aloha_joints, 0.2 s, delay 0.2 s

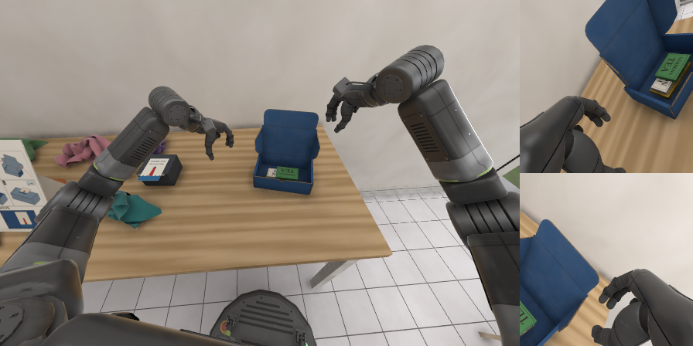R joints 74 29 -43 96 47 -88 28, 593 -128 1066, 15 5 -99, 94 29 16, 32, tips 15 24 125, 24 71 126, 6 70 126, -10 40 66, -22 39 60. L joints 58 45 -37 103 60 -83 14, 533 228 964, -1 0 -100, -90 43 1, 69, tips 15 -4 124, 24 -88 126, 6 -89 125, -10 -40 66, -21 -40 59. Torso joints 269. Base. Head 10 45. Camera 103 15 1357, 66 12 -75, 17 -99 -1
[1.009, 0.793, -0.647, 1.805, 1.053, -1.456, 0.240, 0.72, 0.015, -0.004, 0.124, 0.024, -0.088, 0.126, 0.006, -0.089, 0.125, -0.010, -0.040, 0.066, -0.021, -0.040, 0.059, 1.286, 0.502, -0.744, 1.677, 0.826, -1.532, 0.495, 0.33, 0.015, 0.024, 0.125, 0.024, 0.071, 0.126, 0.006, 0.070, 0.126, -0.010, 0.040, 0.066, -0.022, 0.039, 0.060, 0.269, 0.000, 0.000, 0.000, 0.168, 0.781]

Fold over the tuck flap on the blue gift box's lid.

[1.048, 0.779, -0.638, 1.698, 1.126, -1.432, 0.077, 0.72, 0.015, -0.004, 0.124, 0.024, -0.088, 0.125, 0.006, -0.089, 0.125, -0.010, -0.040, 0.066, -0.021, -0.040, 0.059, 1.468, 0.215, -0.855, 1.397, 0.620, -1.644, 0.725, 0.33, 0.015, 0.024, 0.125, 0.024, 0.071, 0.126, 0.006, 0.070, 0.126, -0.010, 0.040, 0.066, -0.021, 0.039, 0.059, 0.269, 0.000, 0.000, 0.001, 0.165, 0.780]
